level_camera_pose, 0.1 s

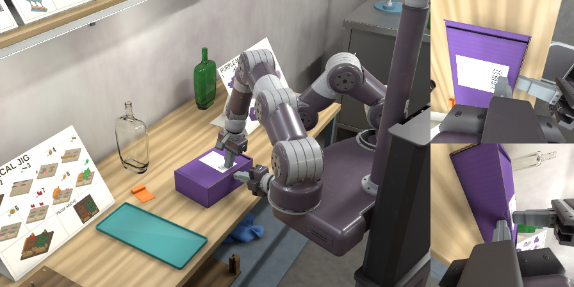R 72 1033 1432, -71 24 66, -17 -97 17, 0. L 39 1003 1462, -11 99 10, 73 15 -67, 0. Base. Camera 1882, 0 53 85, 100 1 0
R518758608429524566483403517000 L510751616489599510573515433000 B500500500

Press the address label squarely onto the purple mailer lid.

R519757607429524566482403517000 L507745614490599509573514433011
